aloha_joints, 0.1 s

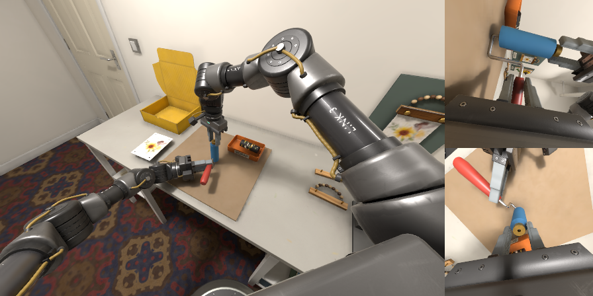R joints 109 2 -133 64 -58 35 -144, 645 -133 948, -1 0 -100, 88 48 0, 33. L joints 56 13 -81 60 -15 45 138, 577 -93 879, -6 -100 0, 0 0 100, 22. Torso joints 713. Base. Head -16 44. Camera 129 -23 1413, 69 -20 -69, -27 -96 0
[0.979, 0.232, -1.410, 1.049, -0.267, 0.786, 2.404, 0.20, 1.906, 0.039, -2.328, 1.122, -1.011, 0.616, -2.511, 0.30, 0.713, 0.000, 0.000, 0.000, -0.277, 0.768]

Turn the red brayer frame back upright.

[0.979, 0.232, -1.410, 1.050, -0.266, 0.786, 2.404, 0.00, 1.904, 0.039, -2.326, 1.121, -1.013, 0.615, -2.505, 0.08, 0.713, 0.000, 0.000, 0.000, -0.277, 0.768]
